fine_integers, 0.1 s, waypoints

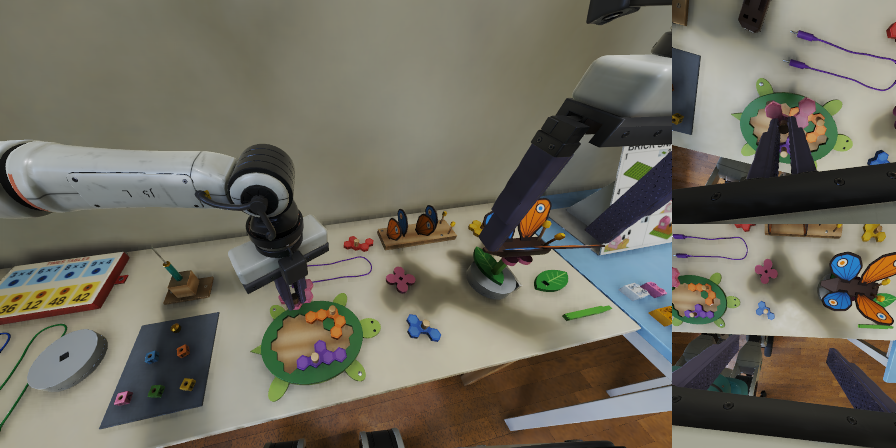R 309 -270 310, 0 0 -100, 0 -100 0, 128. L 360 53 108, 0 1 -100, 50 -86 0, 13. Base. Camera 152 -7 500, 71 -6 -70, -8 -100 0
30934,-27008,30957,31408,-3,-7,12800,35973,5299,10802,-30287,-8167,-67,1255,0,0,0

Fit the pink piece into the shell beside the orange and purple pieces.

30985,-26925,30959,31419,-3,2,12800,31043,-215,8625,-31152,-4010,-60,17,-16,7,4
